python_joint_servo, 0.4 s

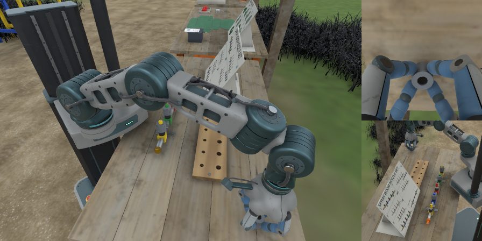R joints 8 -32 59 52 0 69 -64, 702 192 47, 0 0 -100, 3 100 0, 28, tips 0 -23 157, 25 0 157, 0 24 158, -22 0 157. Torso joints 580. Base. Camera 776 -108 588, -61 46 -65, 61 79 -2
arm.servo_j([0.138, -0.563, 1.027, 0.907, 0.006, 1.209, -1.123])
arm.gripper.move(0.028)
arm.move_thumb(0.000, -0.023, 0.157)
arm.move_index(0.025, 0.000, 0.157)
arm.move_middle(0.000, 0.024, 0.158)
arm.move_ring(-0.022, 0.000, 0.157)
torso.move(0.580)
base.move(0.000, 0.000, 0.000)

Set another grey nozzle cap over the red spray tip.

arm.servo_j([0.276, -0.838, 0.765, 1.260, 0.001, 1.122, -1.114])
arm.gripper.move(0.013)
arm.move_thumb(0.000, -0.010, 0.151)
arm.move_index(0.005, 0.000, 0.147)
arm.move_middle(0.000, 0.002, 0.147)
arm.move_ring(-0.002, 0.000, 0.147)
